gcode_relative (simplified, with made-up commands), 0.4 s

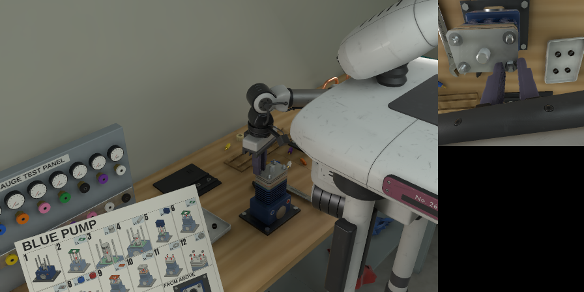R 532 -45 1004, 0 1 -100, -21 98 1, 18. Base. Camera -176 713 1751, 64 -55 -54, -67 -74 -3

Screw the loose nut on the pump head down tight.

G91 G1 X-0.2 Y-0.1 Z0.3 A0.0 B-0.4 C12.9 S9.1
